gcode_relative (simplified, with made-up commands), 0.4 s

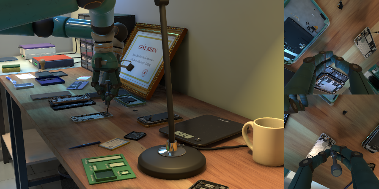R 512 -92 74, 1 0 -100, 62 -78 1, 3, tips 0 -10 145, 12 9 146, -12 13 146. L 563 42 38, -28 -12 -95, -70 -65 29, 0, tips 0 6 145, 12 -4 146, -12 -3 146. Base. Camera 71 -1256 391, 43 87 -25, 90 -45 -2

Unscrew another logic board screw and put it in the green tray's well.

T1 G91 G1 X2.2 Y-1.6 Z-3.4 A0.3 B0.0 C-28.4 S0.0
